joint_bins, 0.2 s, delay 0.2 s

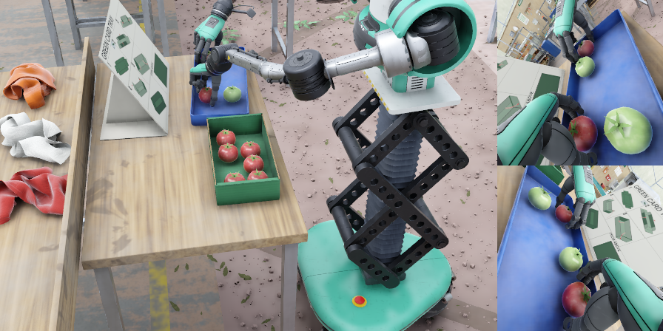R joints 6 58 1 79 96 -62 -73, 473 -464 29, 19 0 -98, 64 76 12, 65, tips 15 7 124, 24 87 125, 6 87 125, -10 40 66, -21 39 59. L joints 72 -8 -92 55 66 -39 -6, 504 -233 25, 17 0 -99, -32 95 -5, 66, tips 15 -6 124, 24 -87 125, 6 -87 125, -10 -40 66, -21 -39 60. Torso joints 316. Base. Camera 617 1382 1003, -11 -78 -61, -99 16 -2

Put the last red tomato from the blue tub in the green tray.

128 128 128 128 128 128 128 135 128 135 128 128 120 128 128 121 128 128 128 128 128 128 128 128 128 128 128 128 128 128 140 128 121 128 128 135 128 128 135 128 128 128 128 128 128 128 128 128 128 128
